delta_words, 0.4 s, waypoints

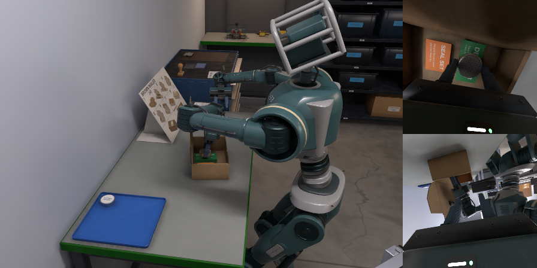R 91 690 1545, 0 37 -93, 100 1 1, 40. L 10 814 1334, -21 98 -1, -2 1 100, 54. Base. Camera 863, -1 48 88, 100 1 0

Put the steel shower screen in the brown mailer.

R right 0 L left 1 down 12 near 1 tipaway 0 open 15 B500500500
